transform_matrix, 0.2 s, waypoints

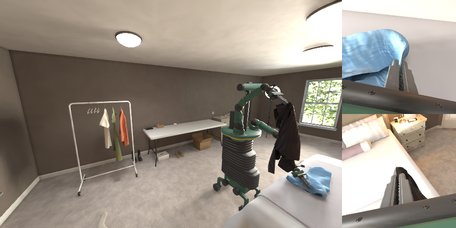R 540 -335 826, 78 -22 -59, -27 -96 0, 4. L 714 -79 19, 73 -17 -67, -23 -97 0, 4. Base. Camera 953 -1691 916, -87 46 -17, 47 88 -2
right matrix: 0.563 -0.271 0.780 0.540 -0.159 -0.963 -0.220 -0.335 0.811 -0.001 -0.585 0.826; gripper: 0.004
left matrix: 0.647 -0.234 0.725 0.714 -0.159 -0.972 -0.172 -0.079 0.745 -0.004 -0.667 0.019; gripper: 0.004
base: 0.000 0.000 0.000

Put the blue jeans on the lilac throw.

right matrix: 0.561 -0.270 0.782 0.541 -0.157 -0.963 -0.220 -0.333 0.813 0.001 -0.583 0.827
left matrix: 0.648 -0.237 0.724 0.714 -0.159 -0.972 -0.175 -0.080 0.745 -0.001 -0.667 0.020; gripper: 0.044
base: 0.001 0.000 0.000
